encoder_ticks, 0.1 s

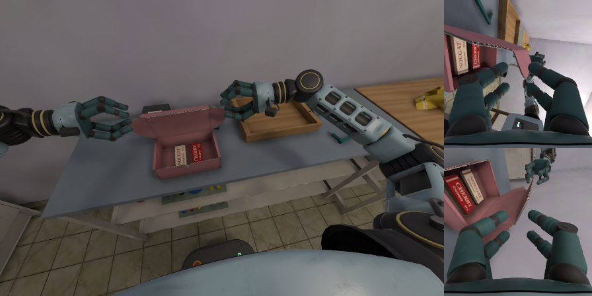R joints 48 62 -42 108 133 -51 -55, 492 -108 238, 18 95 -25, 12 23 97, 28, tips 18 -22 131, 19 22 131, -19 22 131, -19 -22 131. L joints 53 75 -50 104 -30 56 -69, 489 183 238, 20 -95 -25, 12 -23 97, 28, tips 19 22 131, 19 -22 131, -19 -21 131, -19 22 131. Torso joints 600. Base. Camera 126 -15 512, 60 -13 -79, -21 -98 0
2597,2756,1565,3273,3566,1466,1427,28,18,-22,131,19,22,131,-19,22,131,-19,-22,131,2656,2899,1473,3226,1710,2687,1267,28,19,22,131,19,-22,131,-19,-21,131,-19,22,131,600,0,0,2048

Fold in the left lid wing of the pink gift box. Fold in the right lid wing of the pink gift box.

2631,2735,1572,3242,3488,1396,1226,28,18,-23,131,19,22,131,-19,22,131,-19,-22,131,2678,2876,1494,3197,1614,2741,1077,29,19,23,131,19,-23,131,-19,-22,131,-19,22,131,600,0,0,2048
